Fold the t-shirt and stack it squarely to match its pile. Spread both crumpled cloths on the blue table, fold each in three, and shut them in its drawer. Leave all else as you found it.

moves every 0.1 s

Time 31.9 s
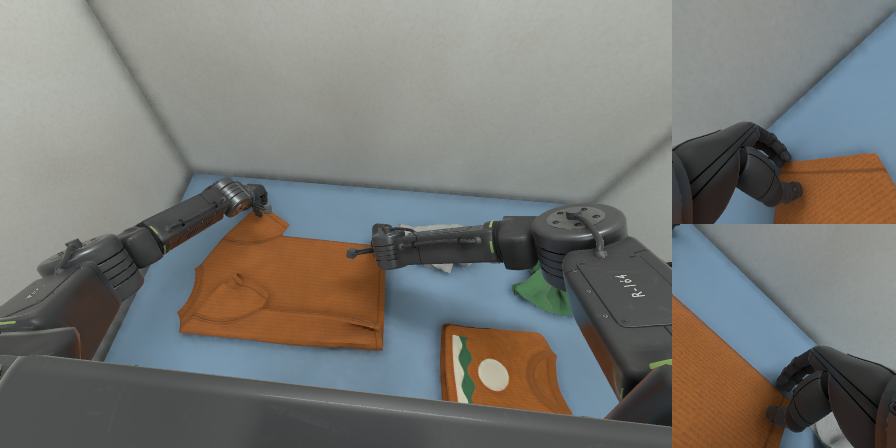C558 R527676342500600500510500600027t512520604i518559605m503559605r490560602l477561592e579585293 L446676374500600500491500400028t513481605i518441605m504441605r489440602l477438592e415599289 E506557

hold
R501501499 L501501498
R501504498 L501504498
R501507498 L501508498
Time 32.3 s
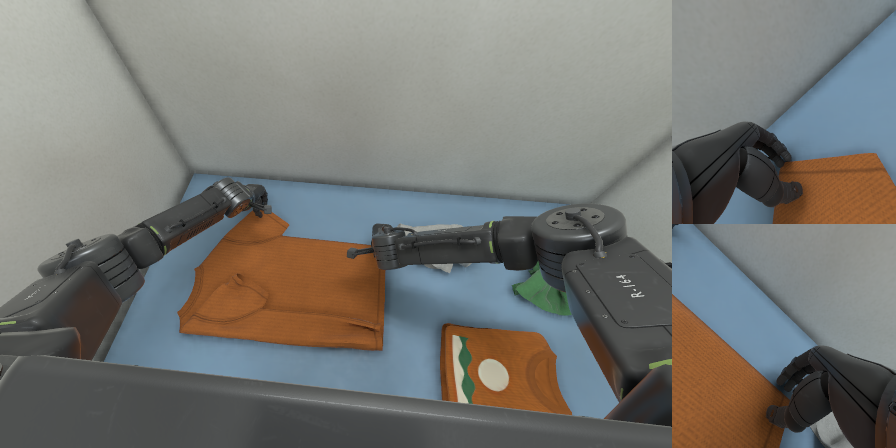C558 R527676342500600500510500600027t512520604i518559605m503559605r490560602l477561592e579586293 L446676374500600500491500400028t513481605i518441605m504441605r489440602l477438592e415599289 E506557

R501509497 L501509498
L500509498
R501501498 L500506499
L500505498
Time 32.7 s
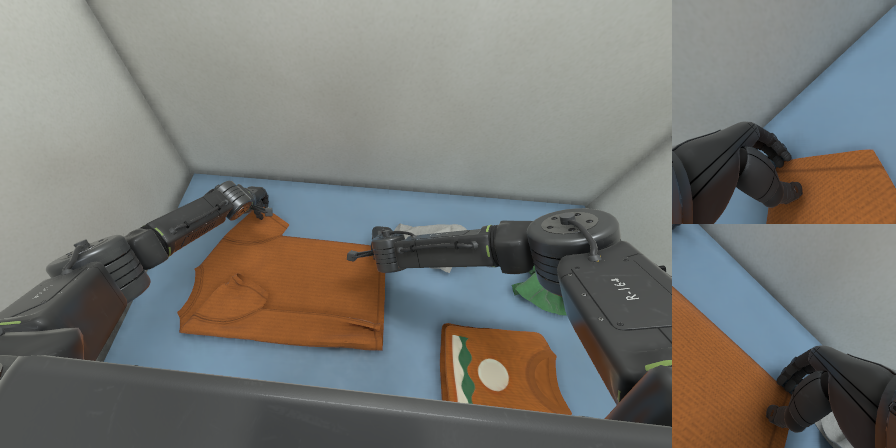C558 R527679342500600500510500600026t512520604i518559605m503559605r490560602l477561592e578587293 L446679374500600500490500400027t512481605i518441605m504441605r489440602l477438592e417600290 E506557

R501499500 L500504499
R501501500 L500503499
R500503500 L500502499m499500501
Lt500499500
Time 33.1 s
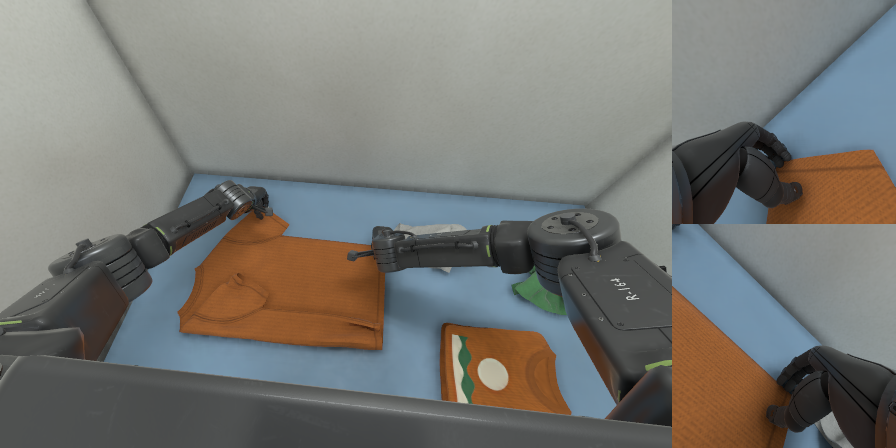C558 R527679342500600500510500600027t512520604i518559605m503559605r490560602l477561592e578587293 L446679374500600500490500400028t512481605i518441605m504441605r489440602l477438592e417600290 E506557

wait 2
Lt501499499
Rt501502500i500498500m500498500r500497500l500498500 L500502498t501496499i500503500m500503500r500503500l500503500
R500501498t500504500i500495500m500496500r500495500l500496500 L499502497t501494500i500505500m500505500r500505500l500505500
R500501497r500495500 L499502496t500496500r500505500
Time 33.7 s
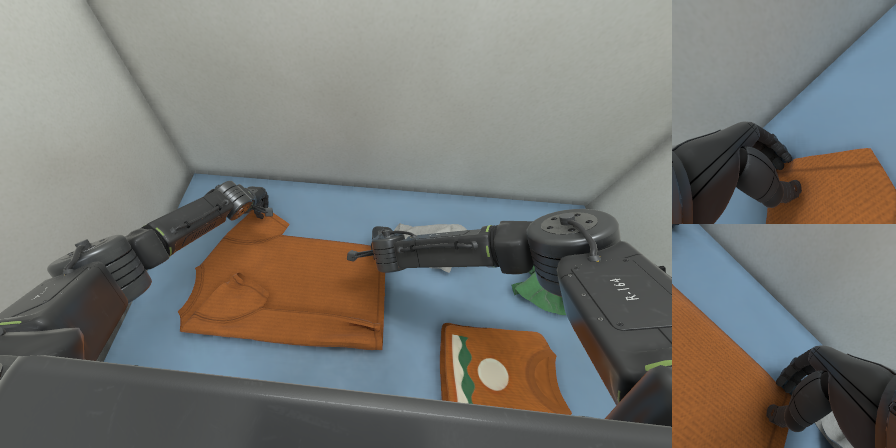C558 R527679342500600500510500600023t512522604i518556605m503557605r490557602l477559592e578587293 L446679374500600500490500400021t513478604i518444605m503445605r489444602l477442592e417600290 E506557

R500502496i500495500m500496500r500494500l500496500 L499501495t500497500i500505500m500504500r500505500l500505500
R501502496t501503500i500495500m500496500r500494500l500495500 L500502495t500496500i500505500m500504500r500505500l500505500
R501501495t501503500i500495500m500496500r500494500l500494500 L500502495i500505500m500504500r500505500l500505500
R500501495i500495500m500496501r500494500l500494499 L500501495t500497501i500505500m500504501r500505500l500505500
